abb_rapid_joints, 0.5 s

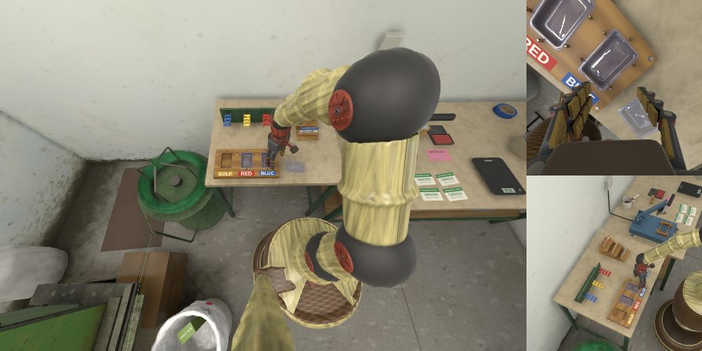R joints -9 1 32 109 1 36 -34, 476 77 872, 1 1 -100, 68 -73 0, 78. Torso joints 138. Base. Camera 37 186 1608, 44 -5 -90, -10 -99 0
MoveAbsJ [-9.4,1.3,32.5,109.1,0.9,36.5,-34.4], vmax, fine, tool0;
g_MoveTo 77.6;
Set_torso [137.9];
Set_base [0.0,0.0,0.0];

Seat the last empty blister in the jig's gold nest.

MoveAbsJ [1.5,-1.2,34.0,112.7,-0.3,34.0,-75.0], vmax, fine, tool0;
Set_base [-0.1,0.0,0.0];
